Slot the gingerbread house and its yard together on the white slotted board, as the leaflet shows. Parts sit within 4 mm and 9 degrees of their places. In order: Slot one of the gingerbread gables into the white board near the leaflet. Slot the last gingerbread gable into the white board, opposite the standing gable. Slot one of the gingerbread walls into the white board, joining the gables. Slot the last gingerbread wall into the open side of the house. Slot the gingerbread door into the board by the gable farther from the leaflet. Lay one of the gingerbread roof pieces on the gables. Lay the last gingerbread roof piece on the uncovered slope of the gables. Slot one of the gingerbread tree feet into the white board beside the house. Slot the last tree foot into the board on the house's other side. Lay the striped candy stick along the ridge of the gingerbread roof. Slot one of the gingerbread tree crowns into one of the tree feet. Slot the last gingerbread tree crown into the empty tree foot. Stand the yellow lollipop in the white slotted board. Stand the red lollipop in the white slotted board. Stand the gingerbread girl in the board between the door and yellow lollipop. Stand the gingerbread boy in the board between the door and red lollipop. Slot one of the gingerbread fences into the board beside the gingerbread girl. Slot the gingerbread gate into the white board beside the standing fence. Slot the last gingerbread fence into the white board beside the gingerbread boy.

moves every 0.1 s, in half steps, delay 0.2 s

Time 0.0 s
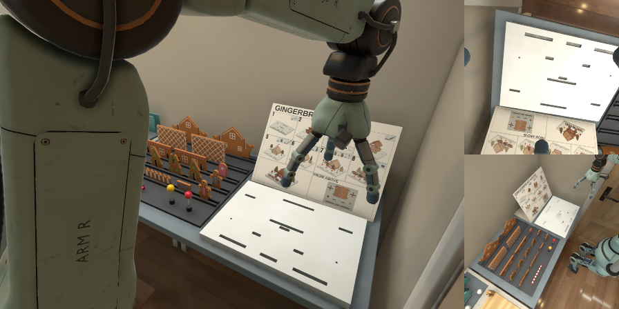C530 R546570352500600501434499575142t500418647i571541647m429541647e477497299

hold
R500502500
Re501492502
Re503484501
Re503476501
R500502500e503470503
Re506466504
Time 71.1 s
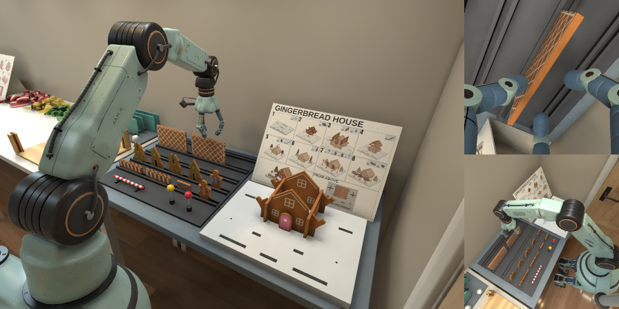C530 R479610488500600500550500586046t500475647i529517647m470517647e449522411

hold
hold
hold
R501518497t500510500i492495500m509495500
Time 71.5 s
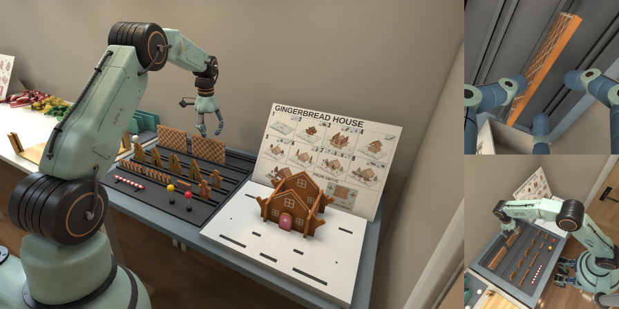C530 R478610489500600500550500587046t500475647i529517647m470517647e449523411

R501534497t500512500i490494500m511494500
R501542497t500512500i489494500m512494500
R501536497t500506500i489494500m512494500
R499522498t500503500i489494500m511494500
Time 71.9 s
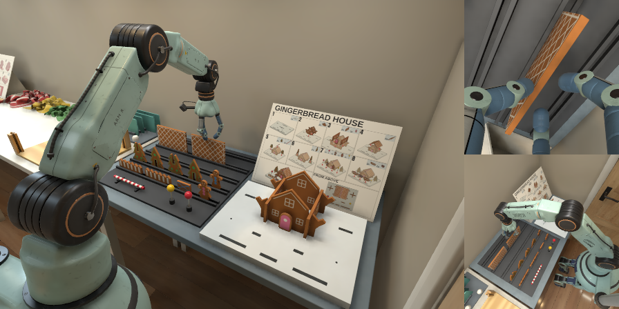C530 R478616488500600500550500586025t500486647i521512647m479512647e449524412

R500508500t500504498i496498498m505497497
Rt500511494i492495494m509494493
Rt500517491i487491490m514491489
Rt500516491i486490490m514489490
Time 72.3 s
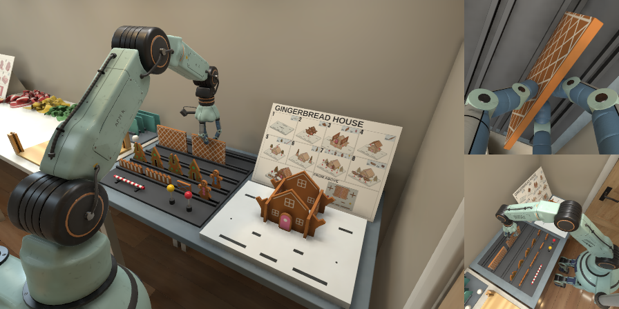C530 R478619488500600500550500586013t500489646i513509646m487509646e450525412

Rt500516492i488489492m512488492
Rt500516491i492488493m508488493
Rt500515492i493488494m507488494
Rt500516491i494488494
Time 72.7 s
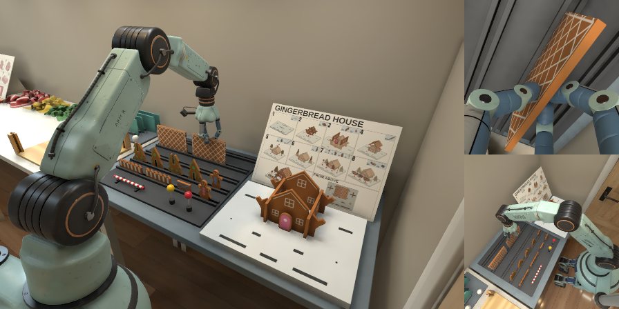C530 R478619488500600500550500586007t500490646i509508643m492508644e450525412

hold
Rm506487494
Ri495487495
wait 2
Rt500517490m505486494
hold
Ri496487494m504486494
R500498500
R500482500t500518490i497487495m504486495
R500466500
R504464494501502502500
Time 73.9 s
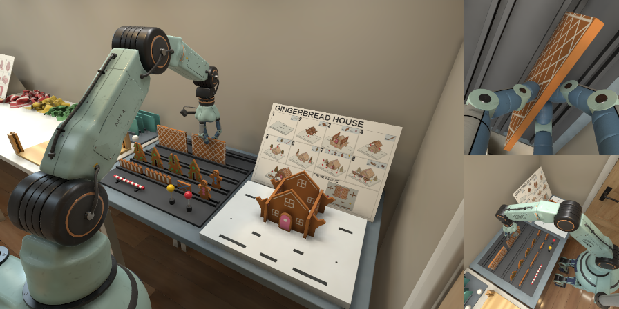C530 R478617488500600500550500586007t500489646i509507643m491508644e450524412

R512468485499506503500t500517491i489491492m512491491
R528464466498516505500
R545462447497526510500
R552464434498532511500m508489493
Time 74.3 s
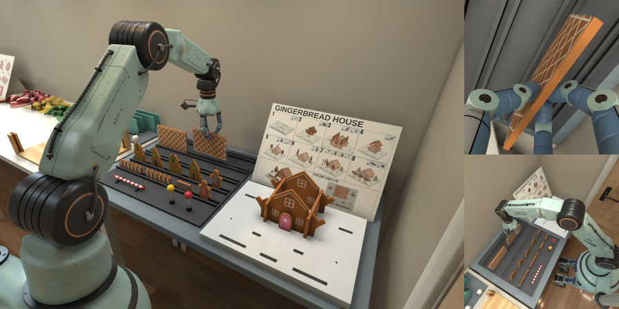C530 R481610485498600500555501583005t500490646i508508643m494508643e450521408

R554470431496534512500
R551472436496534512500
R550474439497534514500
R546478440497534514500i492489493
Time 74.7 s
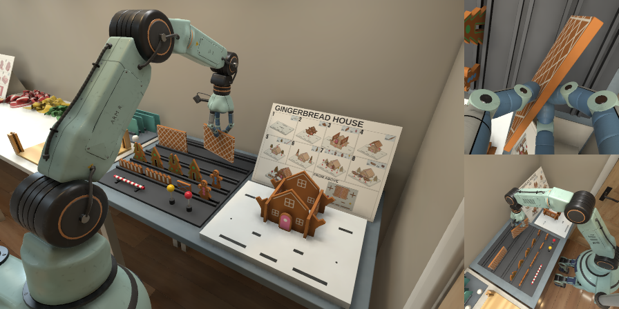C530 R492603471489599499573509567005t500490646i507508643m494508643e455516400

R544480441494534513500
R545478443494536513500
R544478446496536512500
R542480446496534512500m507488494
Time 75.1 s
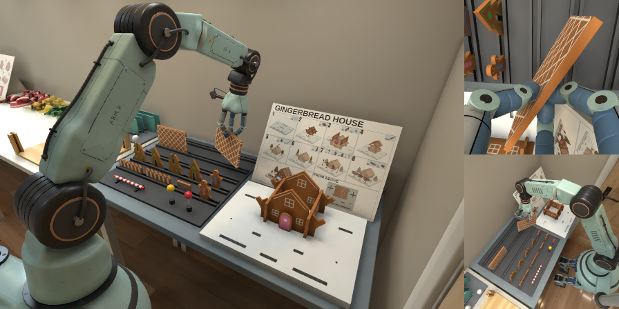C530 R502598458479598501587518546005t500490646i507508643m494508643e461513394

R541482444496534512500
R543484444496536512500
R543488444496534512500
R543492442497534514500i492488493m506487494
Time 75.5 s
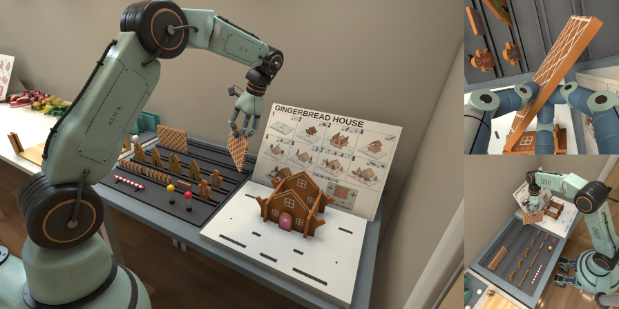C530 R511594446471596505594528521005t500490646i507508643m494508643e465512388

R543496442497534514500
R546498439496536512500
R547500438496536512500
R549502435496534512500
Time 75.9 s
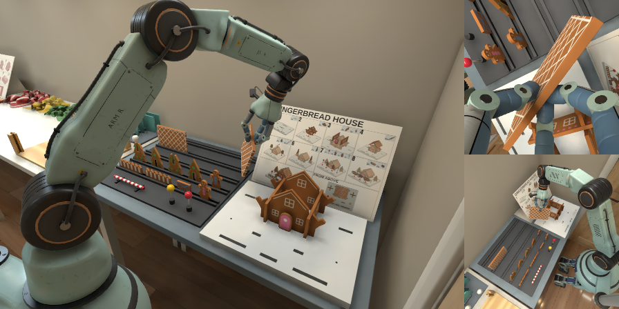C530 R520593434464592512593537496005t500489647i507508643m494508643e471513383

R551504435496534512500i491491493m509490493
R557506428496536512500
R554508431496532512500
R534506453498520507500
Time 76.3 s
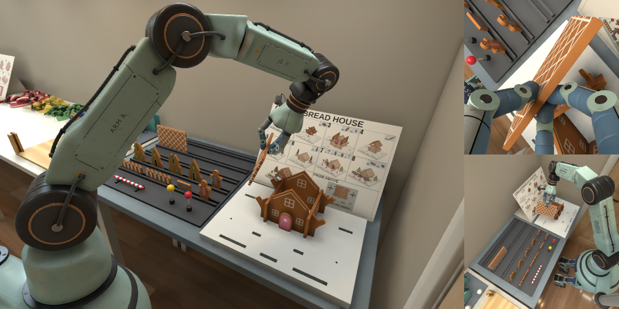C530 R532593419459589520584545471005t500490646i507508643m494508643e479515376

hold
R500500500
hold
R503502497498502501500
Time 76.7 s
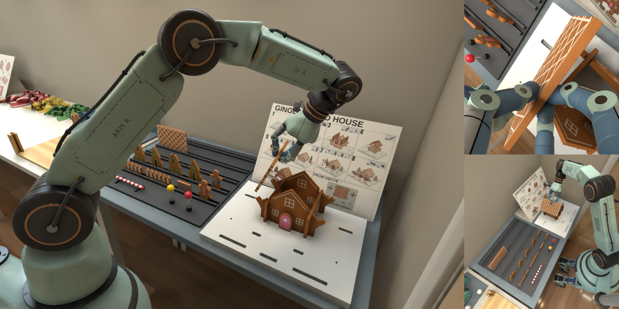C530 R536594414458588523580547463005t500490646i507508643m494508643e482517374

R518506479499508503500
R530514461498514507500
R526522467499512504500
R512524485501506502500
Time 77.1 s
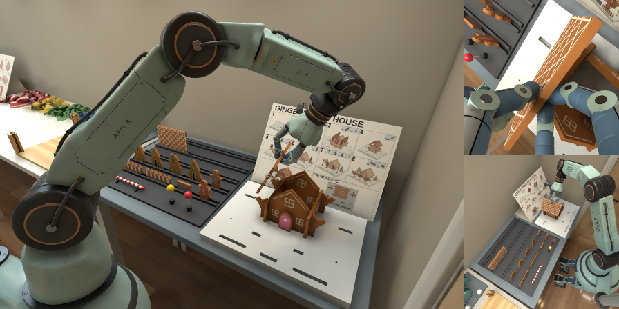C530 R539596409457587524576549458005t500490646i507508643m494508643e485519372

R501514496
hold
hold
R500506500499502503500
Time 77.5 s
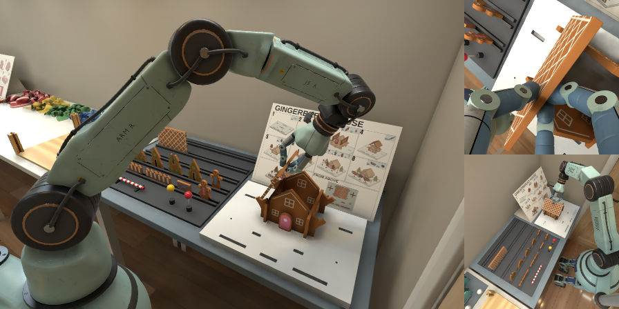C530 R541599407457587526575550456005t500490646i507508643m494508643e487520371

R500512500500502506500
R501514502503500508500
R501512502503500508500
R500512500503500508500
R501514497502500506500
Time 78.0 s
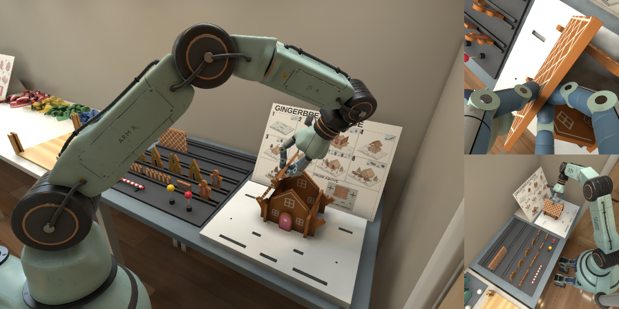C530 R541601408454585526573553456005t500490646i507508643m494508643e489523371

R503512497503500503500
R502510499503500503500
hold
R500502500
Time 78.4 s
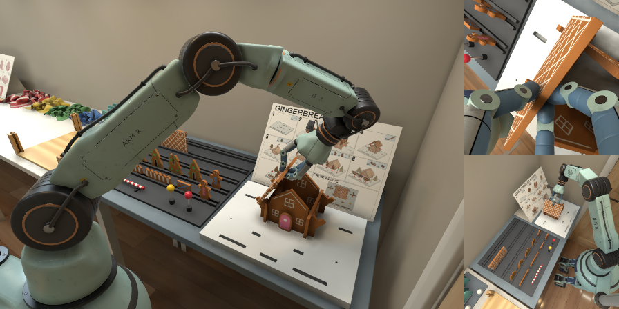C530 R541604407451582528570557457005t500490646i507508643m494508643e492525371

hold
hold
R502502499t500512494i493492495m507492495
R504504499t500504498i498497498m502497498
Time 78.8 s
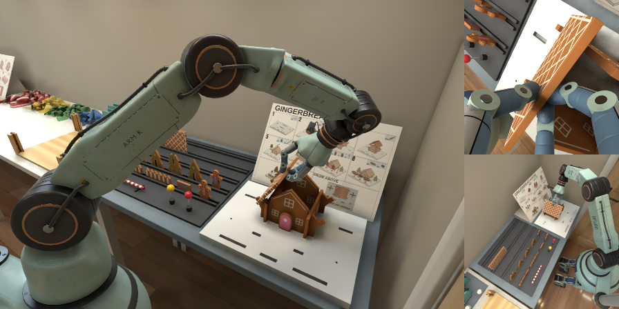C530 R541604407450582528570557458005t500490646i507508643m494508643e492526371

R506506498t500499500i501501500m499501500
R509510495t500497500i503502500m497502500
R514516491t500495500i504502500m496502500
R517520489t500481499i518507502m482507502
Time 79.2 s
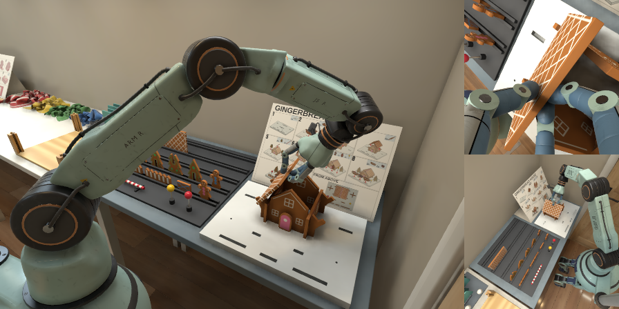C530 R542606406450582528570557458009t500488647i508510643m493510643e493527371

R516516492t500482499i520507503m480507503
R512512493t500488500i516505503m484505503
R511506494m492501502
R510502492i501500501m499499501
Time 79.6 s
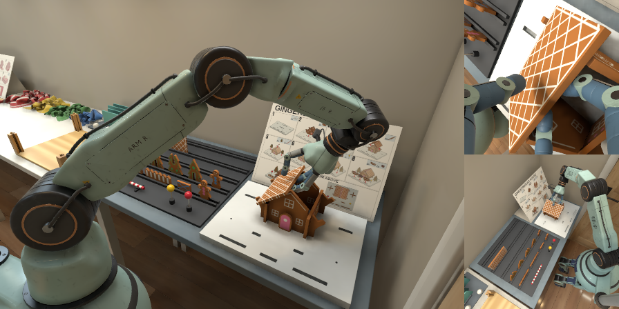C530 R546609405450582528570557458044t500470646i526516645m475516646e496531370

R512494491i498498500
R514486491i498498500
R516482492m501499500
R514480493
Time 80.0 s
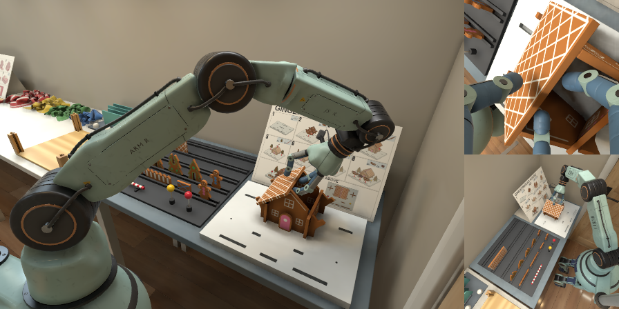C530 R548608403450582528570557458044t500470647i526515646m474515647e498532369

R509478495
R501474497
R499472503
R493472509500498500500
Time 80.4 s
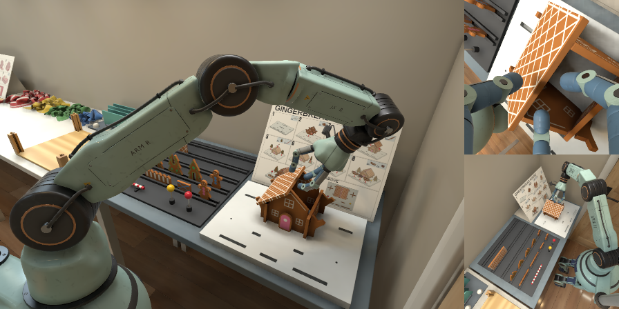C530 R550603402450582528570557458043t500470647i526515646m475515647e498532368

R477472525501492497500
R458472541502488495500
R439474561502482493500
R430478570501478491500
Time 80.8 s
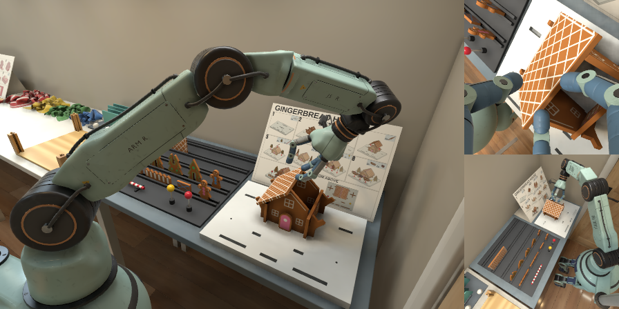C530 R545597407451583527573556462043t500470647i526515646m475515647e493527370

R427484574503474490500
R425488574504472488500
R425490574504472488500
R426492572504472488500
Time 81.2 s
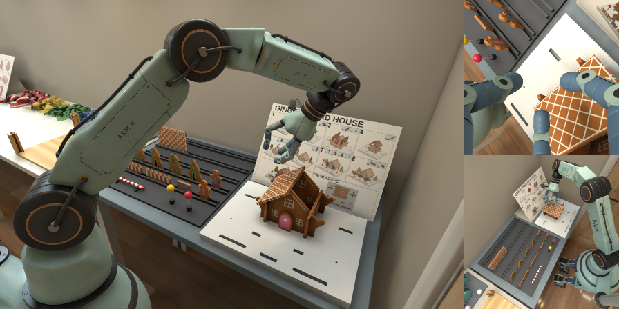C530 R530593422453586519583550477043t500470647i526515646m475515647e481518378

R424496572504470488500
R422496573504468488500
R421498574503466486500
R426500570503466486500
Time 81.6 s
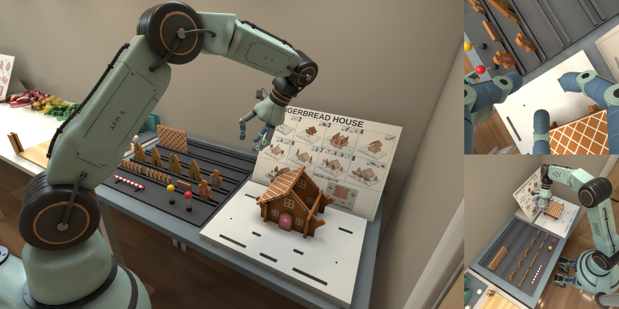C530 R513592438458590511591542499043t500470647i526515646m475515647e470513384

R426504570506468487500
R426504570506468487500
R426506570503466486500
R424508571503466486500
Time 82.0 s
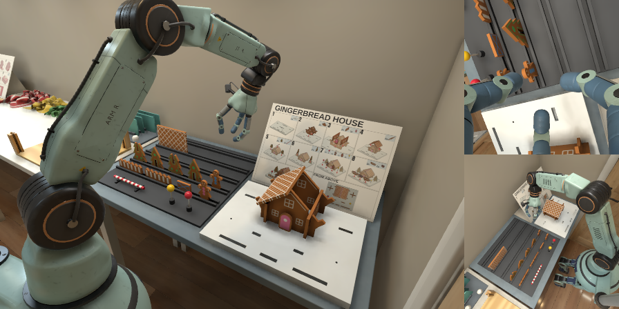C530 R497593453466594504592532523043t500470647i526515646m475515647e460511390

R424510571506468487500
R426512570506468487500
R426516570505468485500
R426518570505468485500
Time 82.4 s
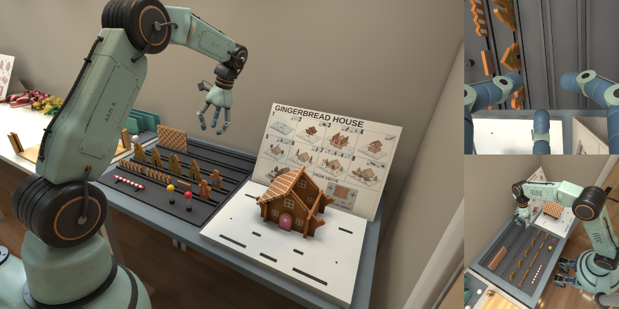C530 R481595468476597500586522546043t500470647i526515646m475515647e453512397

R424520572504468488500
R426522572504468488500
R427526574504470488500
R428526571504472488500
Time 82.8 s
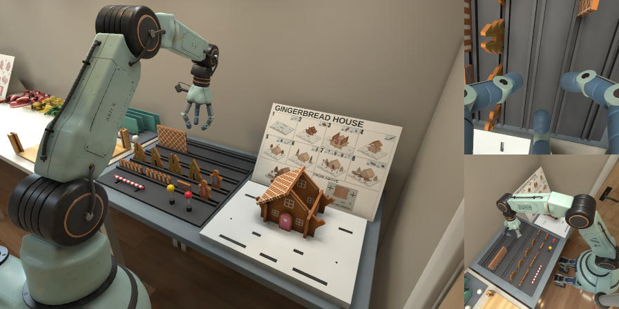C530 R465600484486599497574512566043t500470647i526515646m475515647e446516406

R428528571505474490500
R429530573505474490500
R433532572505478490500
R436532568504480492500
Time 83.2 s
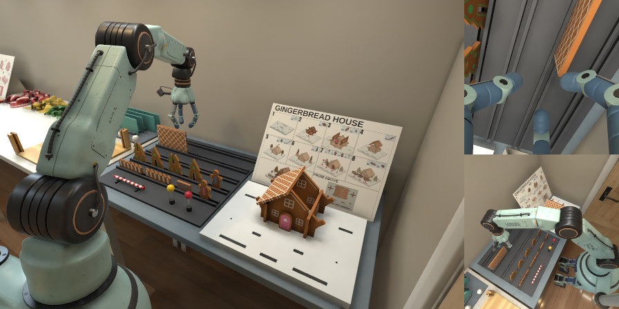C530 R449606499495600498559505580043t500470647i526515646m475515647e438526417

R448526555502486495500
R463520539503492497500
R482510521
R494504507
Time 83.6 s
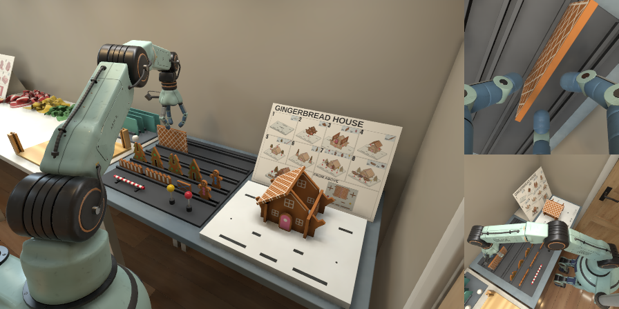C530 R438612511500600499550501586043t500470647i526515646m475515647e432538426

hold
hold
R500512500t500506500i496498500m505497500
R500526500t500512500i490495500m510494500
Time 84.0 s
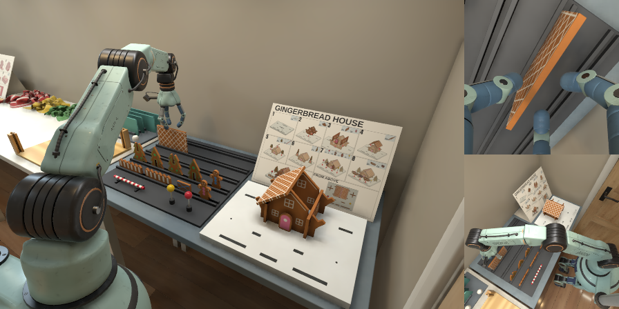C530 R437612512500600500550500587043t500470647i526515646m475515647e432539426

R499532498t500512500m510494500
R501528497t500512500i490494500m511494500
R500518500t500505500i490494500m505497500
R500506500t500505500i496498500m505497500
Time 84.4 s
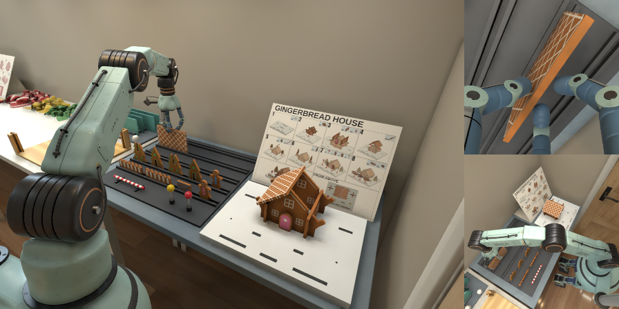C530 R437618512500600500550500586021t500483647i517510646m484509647e432540427

Rt500501500i496497500m504498500
Rt500505498i497498498m505497498
Rt500511494i489493493m512493492
Rt500516491i483489488m517489488
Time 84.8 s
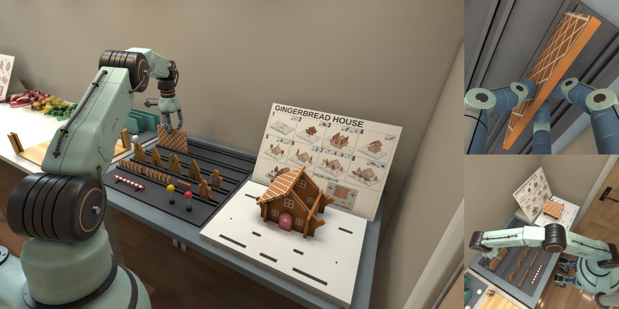C530 R437619512500600500550500586012t500486647i512507647m489507647e432540427

R500500500t500516491m515489489
Rt500516491i488489491
Rm511489491
Rt500516491i489489492m510488492
Ri489488492
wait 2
R500496500i490487491m510487491
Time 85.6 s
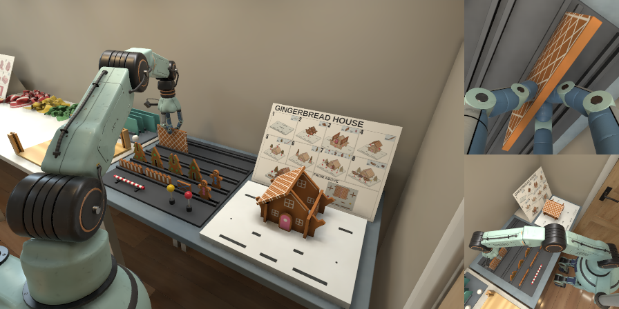C530 R437619512500600500550500586004t500487646i507506644m494506644e432540427

R500482500
R502468499
R506464493500498500500i491487491m509487492
R514466486500496500500
R534468466496492499500
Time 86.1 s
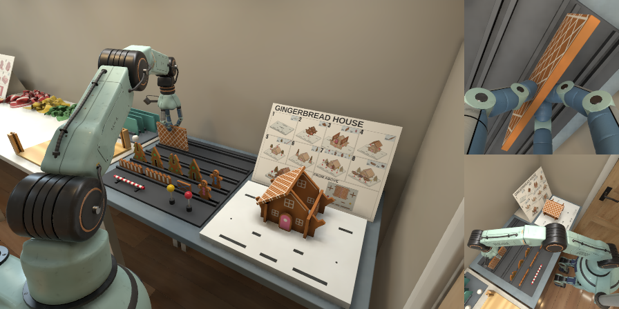C530 R438613511500600500550500587004t500487646i507505644m494505644e432538426

R554464448493486498500i492487492m508487493
R565464438493480498500
R573464431490476497500
R576466428489474498500
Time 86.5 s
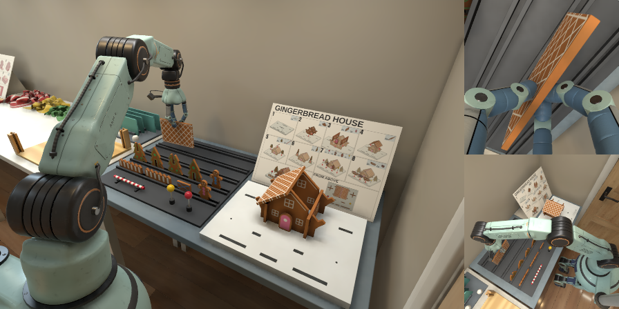C530 R448606502501600497541503591004t500486646i507505644m494505644e436528419

R574468428489472498500t500518490i493487493m506487493
R574470428488470496500
R576470428488468496500
R576470428486468497500
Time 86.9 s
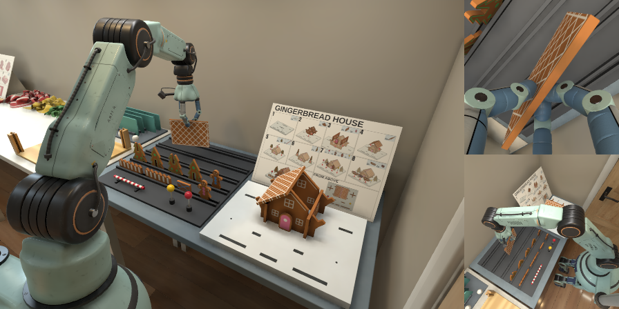C530 R464599486504599490521509597004t500486646i507505644m494505644e441519410

R574472430486468497500
R574472430486466497500t500519490i494487493m505487494
R574472430485466495500
R574472430485466495500
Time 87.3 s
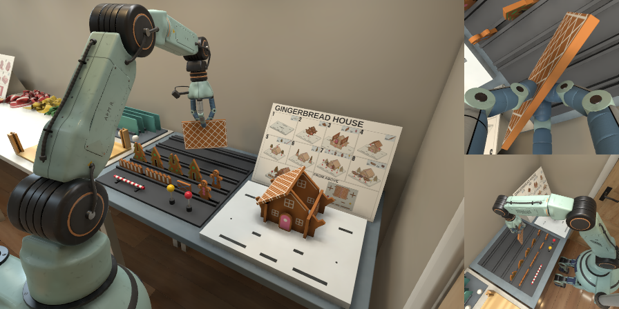C530 R481593470510598483497517598004t500486646i507505644m494505644e445512401

R574474430486466497500
R576472428486464497500t500519489i495487493m504487494
R574474430485466495500
R573476431485466495500
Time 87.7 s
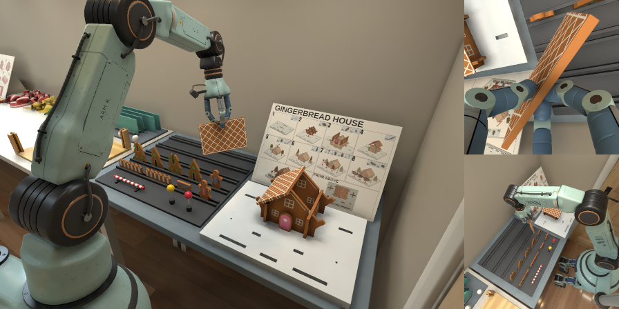C530 R497587455518596477472527592004t500486647i507504644m494505644e447507393

R575476432486466497500
R576476429486466497500
R576478429487468494500
R576480429488468496500
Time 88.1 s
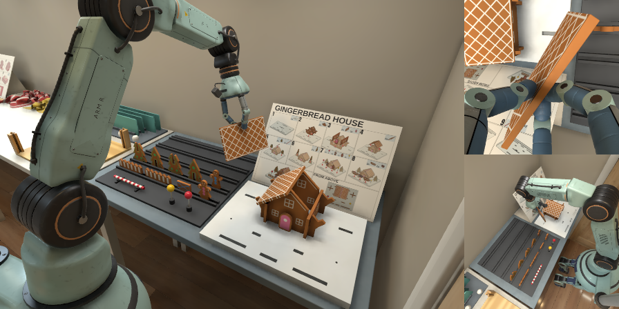C530 R514582439526593474451536579004t500486646i507504644m494504644e449504386

R576484429488470496500
R578490429488472496500
R576496429490472495500
R578506429490474495500t500520488i495487494m503487494
